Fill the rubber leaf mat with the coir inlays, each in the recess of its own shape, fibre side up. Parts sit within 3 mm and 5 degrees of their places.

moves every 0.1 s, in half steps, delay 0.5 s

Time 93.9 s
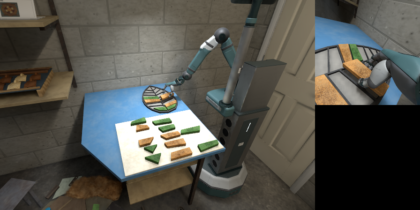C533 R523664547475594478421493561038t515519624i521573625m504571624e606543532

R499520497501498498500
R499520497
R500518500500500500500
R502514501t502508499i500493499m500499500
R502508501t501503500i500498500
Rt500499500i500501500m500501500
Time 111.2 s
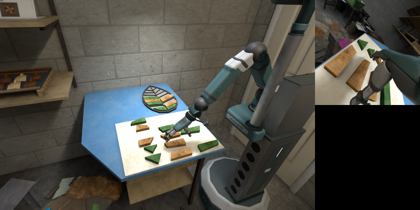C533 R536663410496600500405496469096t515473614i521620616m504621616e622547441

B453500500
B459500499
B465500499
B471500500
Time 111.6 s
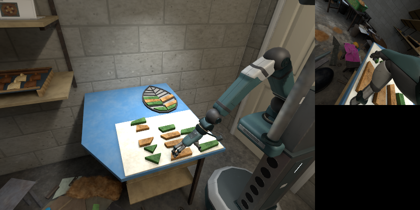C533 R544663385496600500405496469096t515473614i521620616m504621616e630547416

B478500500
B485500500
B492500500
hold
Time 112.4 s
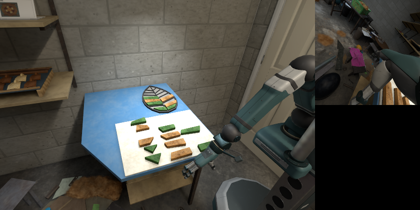C533 R552663362496600500405496470096t515473614i521620616m504621616e638547392

R432498521498510499500i500485508m500487507
R415496528498512499500t500507504i500486504m500487503
R406496537498514499500i500490502m500488501
R403496545498514499500t500509503i500488500m500487500
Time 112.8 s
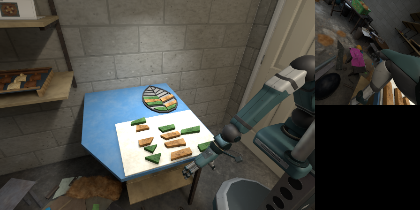C533 R551663362496600500405497470096t515475616i521618618m504619618e637548392

R403496552498516499500t500513502i500489500m500488500
R407496557497516501500i500496499m500495500
R412496563497516501500t500512500i500497500m500495500
R415496570497516501500t500502500i500498500m500498500
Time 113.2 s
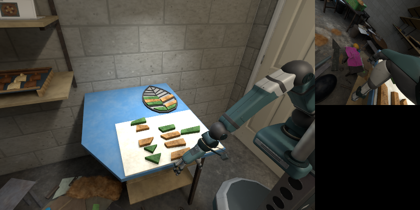C533 R534663367498600499402498478096t515485622i521598626m504600625e629555394

R419498575497516501500t500506501i500493500m500495500
R425498580497516501500t500502500i500499500m499500500
R436496582497516501500t500506500i500498500m500499500
R446496577497514501500t500502499i500503500
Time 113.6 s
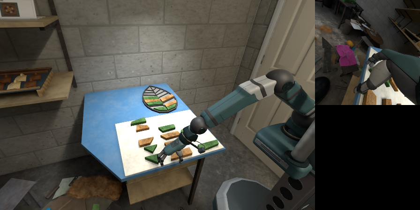C533 R515662379499600497401499489075t515500624i521589625m504590625e619565398

R462498561497512501500t500501500i500499500m500499500
R477500540500508500500i500502500
R488498524
R495498511
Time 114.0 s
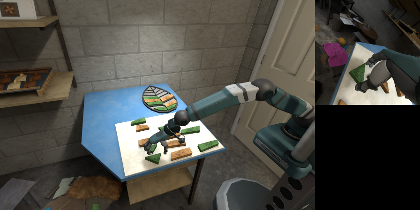C533 R499661394500600495400500501067t515505625i521586625m504588625e611578404

Rt500501500
R499500502
hold
hold
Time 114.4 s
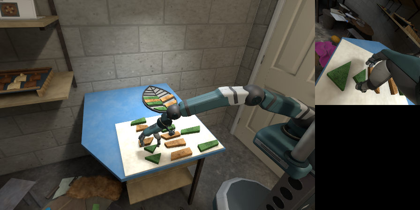C533 R493661404500600495400500507066t515506625i521587625m504587625e608585408

R503510499499502502500t500499500m500501500
R503520499
R503528499498502499500
R503532499
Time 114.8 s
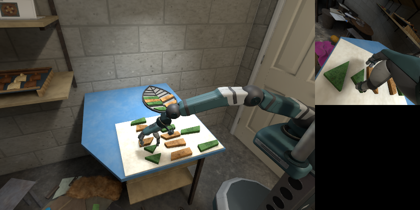C533 R493661404500600495400500507066t515506625i521587625m504587625e607586408

R501528498
R500520500
R500512500
hold
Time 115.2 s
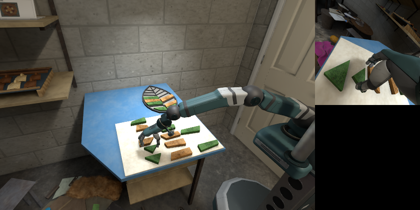C533 R493665404499600494400500508067t515506625i521587625m504588625e607587408

hold
Rt500505500i500494500m500494500
Rt500511500i500488500m500488500
Rt500511500i500488500m500488500
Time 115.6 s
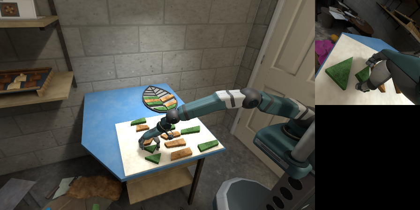C533 R493670404500600494400500509067t515506625i521587625m504588625e606589408

Rt500510500i500495500m500493500
Rt500498500i500495500m500495500
Rt500501500i500498500m500499500
Rt500504499i500496499m500499499
hold
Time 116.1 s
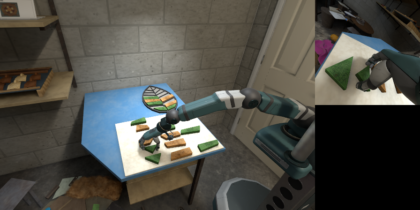C533 R493670404500600494400500509052t515512625i521579625m504579625e606589408

Rt500506499i500496499m500497499
hold
Ri500497500
R502494501
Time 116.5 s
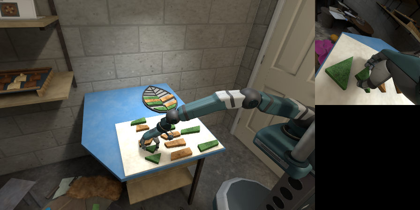C533 R493670404500600494400500509048t515512625i521575626m504576626e606589408

R500476500
R502456504
R507452525500504500500
R512462552500508500500
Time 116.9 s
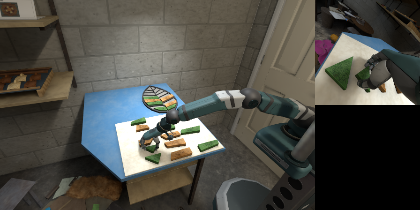C533 R493670404500600494400500509046t515514624i521574625m504576625e606589408

R520478587500514500500
R531490609500516500500
R541496623500520500500
R547498625500520500500
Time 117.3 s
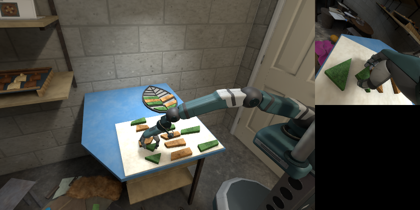C533 R493664405500600494400500509045t515514624i522574625m504576625e608585409

R555500624500520500500
R562498621500520500500
R567498617500520500500
R572500613500520500500
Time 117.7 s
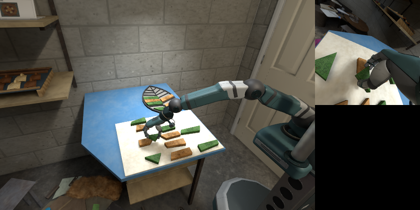C533 R498660423499600494402500519045t515514624i522574625m504576625e612577417

R580500609501520498500
R585498605501520498500
R591498600500520500500
R596500596500522500500
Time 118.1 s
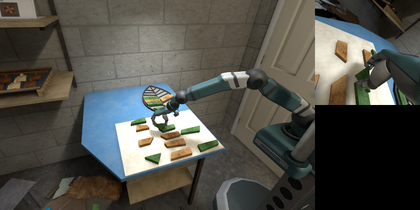C533 R510659448497600494406499533045t515514624i522574625m504576625e618569427

R603502591500522500500
R604502582499520497500
R600504570499518497500
R591508558501516498500
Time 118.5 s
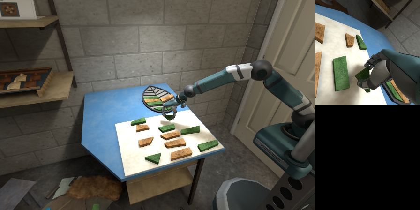C533 R526659470496600494411499546045t515514624i522574625m504576625e627561435

R565516540500512500500
R537524523500508500500
R516520511
hold
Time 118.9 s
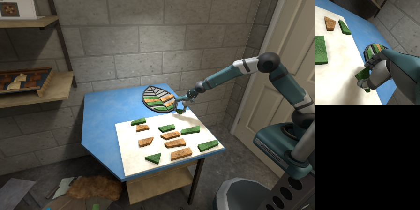C533 R547660487496600494420500559045t515514624i522574625m504576625e637554440

hold
hold
R500510500
R500522500
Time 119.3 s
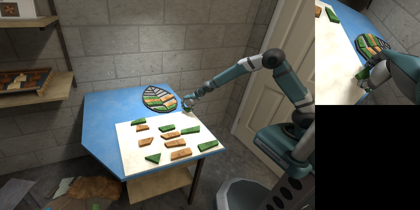C533 R559664494495600495425500566045t515514624i522574625m504576625e640553442

R498526499
R498522499
R500514500t500504500i499500500m501499500
R500508500t500501500i500503500m501502500
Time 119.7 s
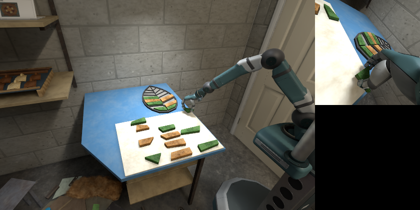C533 R559664495495600495425500566045t515514624i522574625m504576625e639554443

R500506500t500499500i500506500m500504500
Rt500496500i500508500m500507500
Rt500493500i499511500m500509500
Rt500495500i500507500
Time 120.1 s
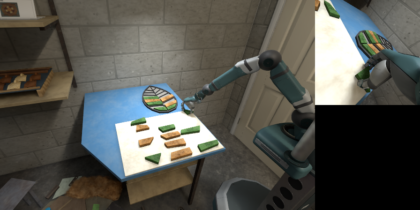C533 R559669495495600495424500566045t515514624i522574625m504576625e637556444

R500502500i500502500m500503500
R500500500
R500488500m500499500
R500476500
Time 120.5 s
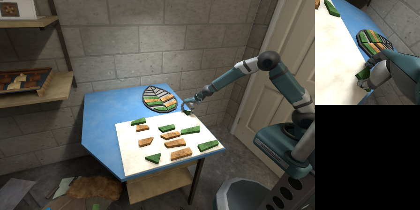C533 R559670495495600495424500566054t515512624i521581625m504582625e637556444

R502470501
R502466501
R500470500
R501476498
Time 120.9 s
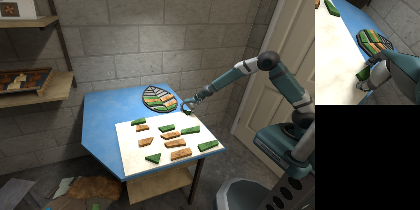C533 R559670495495600495424500566063t515508624i521586625m504586625e637556444

R500486500
hold
R500500500
hold
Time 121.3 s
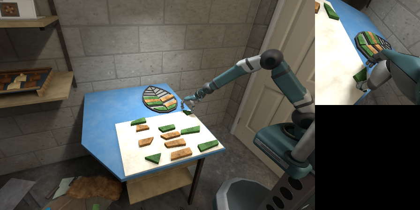C533 R559663495495600495425500566062t515508624i521586625m504586625e640553442

hold
hold
R491498472491504499500t500503500i500498500m500499500
R483496440482508497500t500506500i500496500m500498500
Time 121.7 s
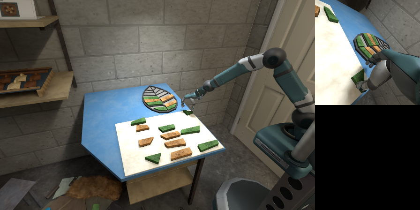C533 R559661495495600495424500566062t515508624i521586625m504586625e641552442

R478496412475512495500t500503500i500499500m500499500
R478496395471516492500t500505500i500497500m500497500
R478494380468518490500t500499500i500499500
R481494370469522486500
R487492364468524483500
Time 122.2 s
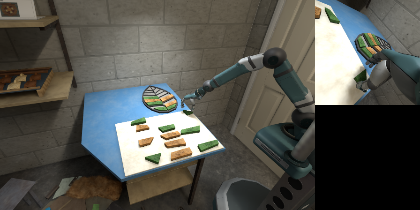C533 R557661489496599489426504567059t515511624i521584625m504585625e640552440

R494492365470526479500
R503492363474526477500
R510494363477528474500
R518494362481530472500
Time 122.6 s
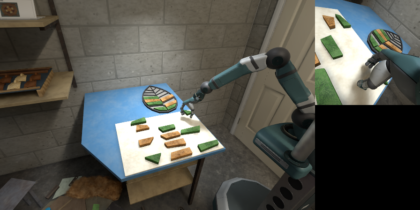C533 R553660464500595468437525573055t515512624i521582625m504582625e638550432

R527494363484532470500
R535496366488532468500
R542496369495534465500
R552496373501534464500
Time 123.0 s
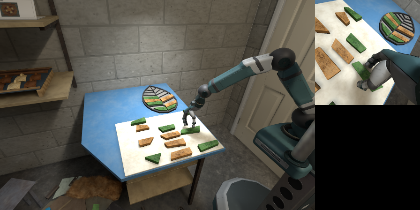C533 R554658439505587451454545576055t515511624i521582625m504582625e637549425

R562496375506536463500
R572498382515536461500
R581500391522536462500
R588500398531536463500
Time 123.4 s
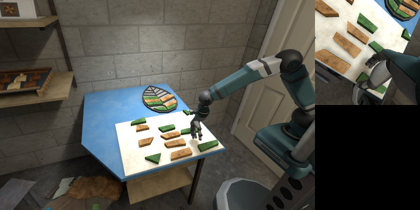C533 R561657407511580440489561579055t515511624i521582625m504582625e635548411

R596498404540536464500
R601498414546534469500
R597498431550530474500
R575498455541522482500
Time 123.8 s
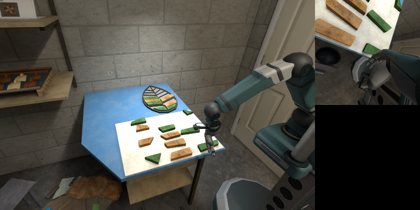C533 R576656382517581444525551582055t515511624i521582625m504582625e636548399

R550498474530512489500
R527498489516506494500
R511500495508502496500
hold
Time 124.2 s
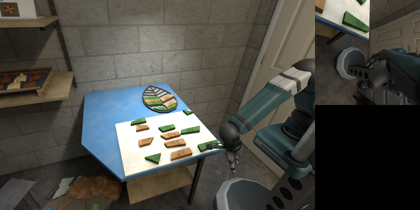C533 R597656364524591467554516583055t515511624i521582625m504582625e637550385

hold
R501500503
hold
hold
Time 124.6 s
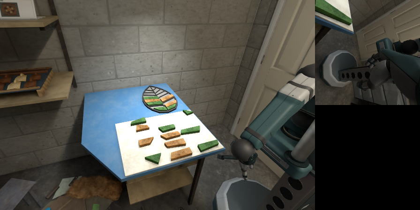C533 R604656360527594480560500580055t515511624i521582625m504582625e638551380

B503500500
B510500500
B519500500
B527500500
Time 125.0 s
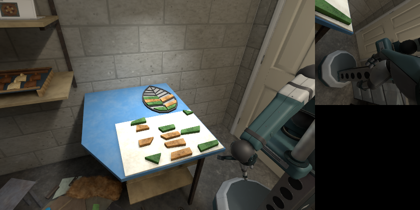C533 R604656360528594480559500580055t515511624i521582625m504582625e638552380

B535500500
B542500500
B548500500
B553500501
